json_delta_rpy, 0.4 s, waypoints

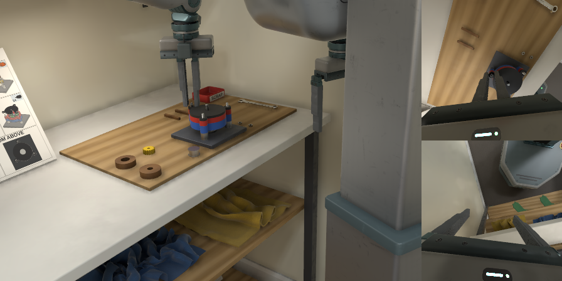R 415 -317 31, 0 0 -100, 0 100 0, 128. L 626 -7 92, 1 1 -100, -55 -83 -1, 17. Base. Camera -481 466 486, 83 -39 -39, -45 -89 -7

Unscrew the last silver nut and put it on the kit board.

{"right": {"position": {"x": 0.0, "y": 0.0, "z": 0.1}, "rotation": {"roll": -0.1, "pitch": -0.1, "yaw": 0.0}}, "left": {"position": {"x": -0.3, "y": 1.0, "z": 0.1}, "rotation": {"roll": 0.0, "pitch": 0.1, "yaw": 10.4}, "grip": 0.05}, "base": {"forward": 0.0, "left": -0.1, "turn_left": 0.0}}
